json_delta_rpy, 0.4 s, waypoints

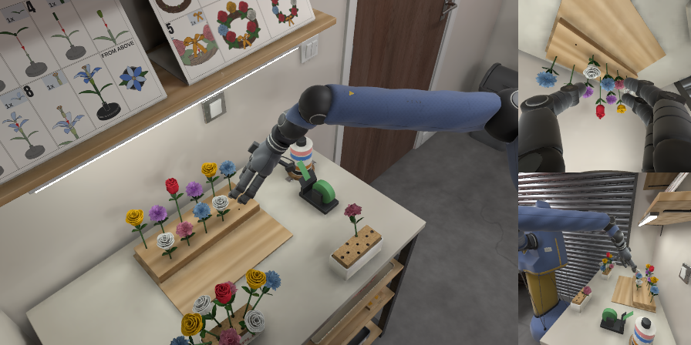R 948 52 250, 29 49 -83, -76 64 11, 63, tips 0 -43 176, 15 42 178, -15 42 178. Base. Camera 175 380 1156, 62 -31 -72, -50 -86 -6

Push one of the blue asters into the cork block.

{"arm": {"position": {"x": 49.2, "y": 98.4, "z": -59.7}, "rotation": {"roll": -5.5, "pitch": -0.1, "yaw": 2.3}, "grip": 0.42, "thumb": {"thumb_x": 0.0, "thumb_y": -0.6, "thumb_z": 0.7}, "index": {"index_x": 0.0, "index_y": 0.3, "index_z": 0.0}, "middle": {"middle_x": 0.0, "middle_y": -0.2, "middle_z": 0.1}}, "base": {"forward": 0.1, "left": 0.0, "turn_left": 0.0}}
